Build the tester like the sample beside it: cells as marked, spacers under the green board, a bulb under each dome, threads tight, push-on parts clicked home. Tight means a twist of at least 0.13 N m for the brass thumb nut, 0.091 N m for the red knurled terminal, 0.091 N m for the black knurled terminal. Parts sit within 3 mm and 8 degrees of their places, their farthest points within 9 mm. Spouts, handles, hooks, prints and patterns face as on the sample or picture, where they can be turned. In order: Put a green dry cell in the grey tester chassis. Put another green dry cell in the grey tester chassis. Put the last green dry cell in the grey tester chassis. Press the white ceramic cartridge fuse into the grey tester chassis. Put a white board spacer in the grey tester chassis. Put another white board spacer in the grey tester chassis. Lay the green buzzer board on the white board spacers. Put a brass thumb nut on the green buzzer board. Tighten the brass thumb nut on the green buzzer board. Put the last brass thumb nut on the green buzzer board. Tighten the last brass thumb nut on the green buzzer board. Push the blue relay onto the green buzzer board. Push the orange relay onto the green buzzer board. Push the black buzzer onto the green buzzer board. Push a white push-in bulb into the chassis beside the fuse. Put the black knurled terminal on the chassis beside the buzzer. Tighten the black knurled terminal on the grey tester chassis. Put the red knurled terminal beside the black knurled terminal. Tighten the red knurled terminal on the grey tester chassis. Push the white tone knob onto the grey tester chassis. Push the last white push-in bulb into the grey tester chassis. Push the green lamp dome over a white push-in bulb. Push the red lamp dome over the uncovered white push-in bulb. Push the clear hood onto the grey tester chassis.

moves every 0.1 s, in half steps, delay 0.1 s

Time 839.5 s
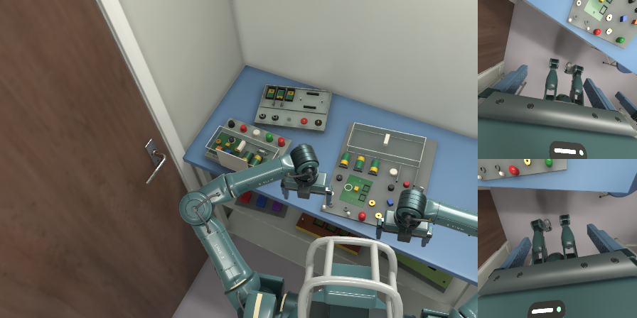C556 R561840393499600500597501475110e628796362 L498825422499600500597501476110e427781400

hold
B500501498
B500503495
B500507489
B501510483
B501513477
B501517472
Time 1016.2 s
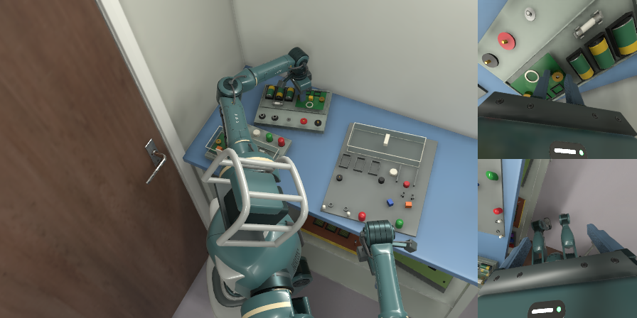C556 R539840375500600501514501401110e536795301 L499889569499600500460500592029e441819525

hold
hold
hold
L500500500500526500500
L500500500500566500500
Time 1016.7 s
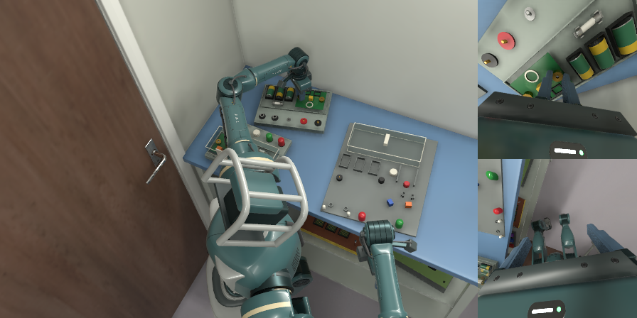C556 R539840375500600501514501401110e536795301 L499889569499600500462500592019e441819525

L500500500500592500500
L500500500500600500500
L500500500500600500500
L500500500500600500500
L500500500500600500500
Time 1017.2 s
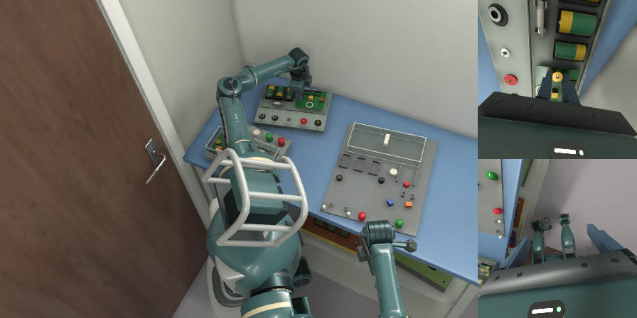C556 R539840375500600501514501401110e536795301 L499889569499600501544500590019e441819525

L500500500500600500500
L500500502500600500500
L500500502500600502500
L500500502500602502500e498506500
L500500502500600502500
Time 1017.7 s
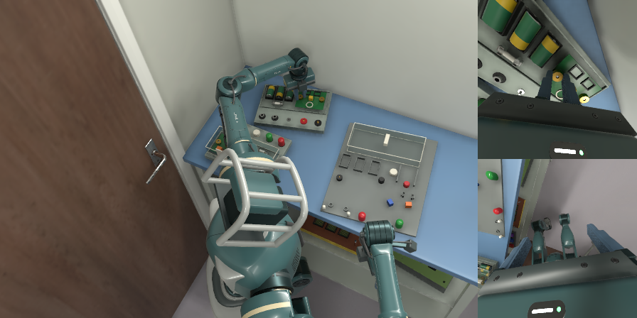C556 R539840375500600501514501401110e536795301 L499889569499600501598501518019e440818525

L502500502500600502500
L502500502500600500500
L502500502500574500500
L502500502502536500500
hold
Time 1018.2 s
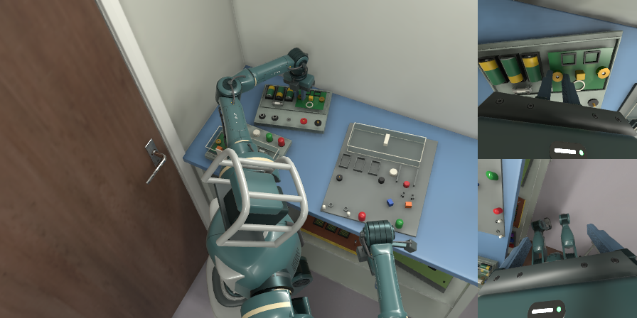C556 R539840375500600501514501401110e536795301 L499889569499600500582501443019e440819525

hold
L502500502500498500510
hold
hold
hold
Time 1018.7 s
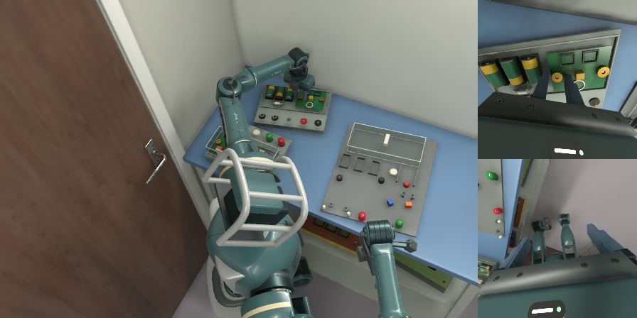C556 R539840375500600501514501401110e536795301 L499889569499600500581501442029e440819525

L500500500502492500500
L500500500502464500500
L500500500500434500500
L500498500500422500500
L500498500500428500500
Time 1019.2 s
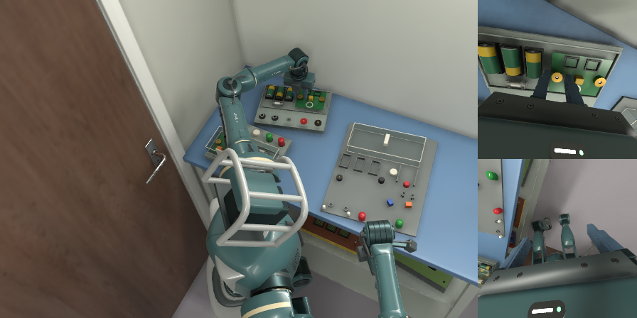C556 R539840375500600501514501401110e536795301 L499889569499600501596501471029e440819525

L500500500500456500500
hold
L500500500500498500500
hold
L500500500500500500485
hold
